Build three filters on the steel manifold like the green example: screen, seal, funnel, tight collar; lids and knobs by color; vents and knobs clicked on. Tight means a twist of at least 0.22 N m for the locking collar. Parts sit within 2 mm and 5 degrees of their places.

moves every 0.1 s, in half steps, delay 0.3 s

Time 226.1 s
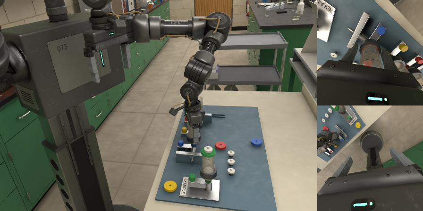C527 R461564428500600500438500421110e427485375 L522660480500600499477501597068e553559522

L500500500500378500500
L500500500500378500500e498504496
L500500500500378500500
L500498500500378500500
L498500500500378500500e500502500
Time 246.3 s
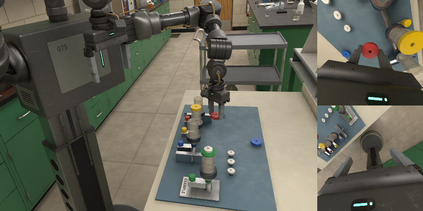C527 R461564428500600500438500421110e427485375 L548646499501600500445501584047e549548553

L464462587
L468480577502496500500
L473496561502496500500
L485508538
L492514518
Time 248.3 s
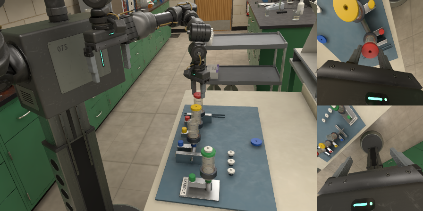C527 R461564428500600500438500421110e427485375 L535638531501600500440500580047e528552588

L500508500
L500504500
hold
hold
L500500500
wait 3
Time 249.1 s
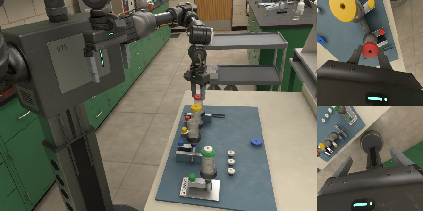C527 R461564428500600500438500421110e427485375 L534640531501600500440500580047e528553588

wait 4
L500502500500500500515
L500504500
hold
L500500500
L500486500
L500474498
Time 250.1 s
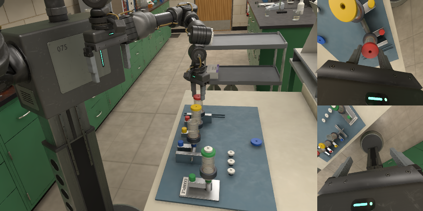C527 R461564428500600500438500421110e427485375 L534641531501600500440500580053e528553588

L504464496500498500500
L506462494
L510460492
Re500500502 L510462492500498500500e506474494
L528474481500494500500e516462480
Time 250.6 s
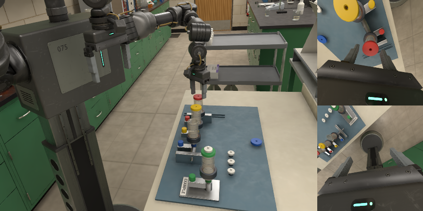C527 R461564428500600500438500421110e427485375 L535636531501600500440501580062e528552588

L555490461500490500500
L573514449500488500500
L575542444500488502500
L575556448500488500500
L573560451500488500500e545518429
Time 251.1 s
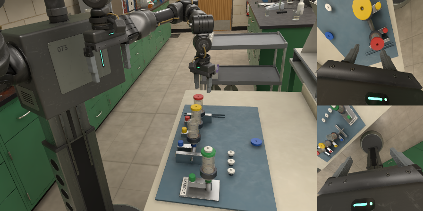C527 R461564428500600500438500421110e426485375 L541629526501600499436501577062e532545583

L569560451500488498500e541530429
L569562451498488498500e535540433
L569562449498488498500e531540431
L569562449498488500500e528538423
L571562449500488498500e528536415
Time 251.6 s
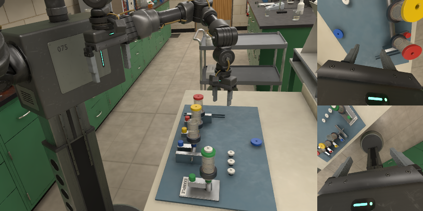C527 R461564428500600500438500421110e427485375 L560642513500600501428499570062e544545564

L569562449500488498500e522536412
L567562451500488498500
L565558453498488498500
L557554459498490498500
L543550469500492500500
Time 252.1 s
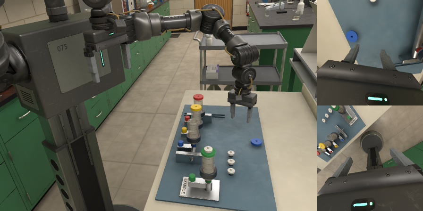C527 R461564428500600500438500421110e427485375 L579658500500600500421500562062e552554543

L528540479500494500500
L514530488
L506518496
hold
hold
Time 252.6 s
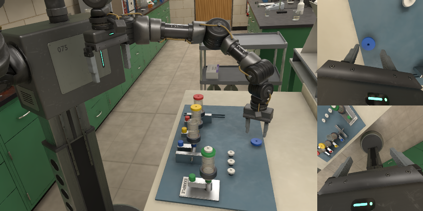C527 R461564428500600500438500421110e426485375 L592671491499600500416499555062e553566523

hold
L500500500
L500510500
L500522502
L498532502
